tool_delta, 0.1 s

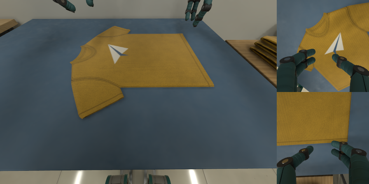R 212 128 437, -1 100 0, 0 0 100, 44, tips 0 -32 145, 12 28 146, -12 28 146. L -155 60 326, 0 100 -1, 65 1 76, 40, tips 0 31 144, 12 -26 145, -12 -26 145. Base. Head 0 55. Camera 228, 0 82 57, 100 0 0

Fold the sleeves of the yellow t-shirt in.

R500502510500500500502t500501500i500502500m500502500 L524509524500500484504t500501501i500495501m500495501 B500500500
